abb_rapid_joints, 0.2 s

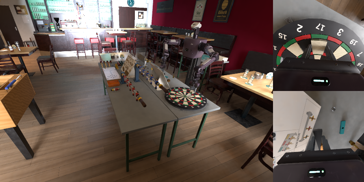R joints 96 14 -122 76 -62 12 48, 540 -84 122, 0 0 -100, -96 -27 0, 23. L joints 75 58 -101 63 -65 3 104, 505 474 62, 0 0 -100, -13 99 0, 47. Torso joints 783. Base. Camera 1856 1330 852, -45 -74 -50, -86 51 2
T_ROB_R: MoveAbsJ [95.8,14.2,-121.5,76.0,-61.7,12.4,47.8], vmax, fine, tool0;
T_ROB_R: g_MoveTo 22.9;
T_ROB_L: MoveAbsJ [75.2,57.9,-101.1,62.7,-65.2,3.4,104.0], vmax, fine, tool0;
T_ROB_L: g_MoveTo 46.8;
Set_torso [783.5];
Set_base [0.0,0.0,0.0];

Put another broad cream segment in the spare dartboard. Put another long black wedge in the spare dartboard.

T_ROB_R: g_MoveTo 0.0;
T_ROB_L: MoveAbsJ [74.1,57.2,-101.1,61.8,-64.1,3.5,103.8], vmax, fine, tool0;
T_ROB_L: g_MoveTo 37.1;
Set_base [0.0,-0.2,0.0];
